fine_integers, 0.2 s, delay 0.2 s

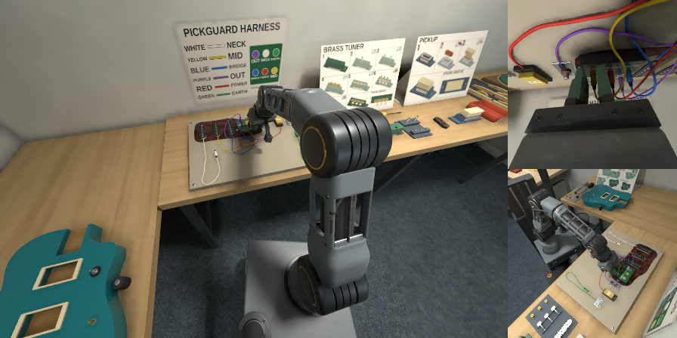R 598 181 40, 42 22 -88, -45 89 1, 17. Base. Camera 14 170 492, 61 3 -79, 4 -100 0
59805,18077,4025,-6106,25873,1617,1738,0,0,0

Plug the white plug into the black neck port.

59165,18241,6360,-6151,25526,1671,3438,6,1,-2
